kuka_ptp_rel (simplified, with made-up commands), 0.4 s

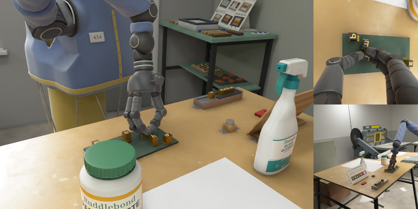R joints 131 28 -132 135 -68 -7 -73, 637 -220 39, 34 -23 -91, -21 -96 17, 10, tips 0 -17 175, 15 12 175, -15 20 178. Torso joints 588. Base. Camera 1165 -745 456, -62 67 -41, 72 69 2

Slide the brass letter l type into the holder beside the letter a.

PTP_REL {A1 2.75, A2 -0.90, A3 1.48, A4 -0.22, A5 -0.53, A6 4.15, A7 2.59}
GRIP(0.0)
SET_thumb({thumb_x 0.0, thumb_y -4.6, thumb_z 2.6})
SET_index({index_x 0.0, index_y 2.9, index_z 2.0})
SET_middle({middle_x 0.0, middle_y 3.0, middle_z 1.5})
